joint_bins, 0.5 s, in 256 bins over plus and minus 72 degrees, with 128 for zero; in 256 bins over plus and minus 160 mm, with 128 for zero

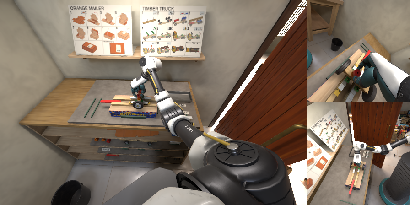R joints 46 16 77 50 -107 -56, 571 -254 197, 0 0 -100, 38 93 0, 11, tips 14 28 124, 15 63 125, 7 44 64, -10 43 57, -21 41 52. Torso joints 445. Base. Head -33 46. Camera 61 -47 689, 59 -37 -72, -54 -84 0

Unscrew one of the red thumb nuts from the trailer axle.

121 139 149 140 124 146 0 128 128 128 128 128 128 128 128 128 128 128 128 128 128 128 128 128 128 128 128 128
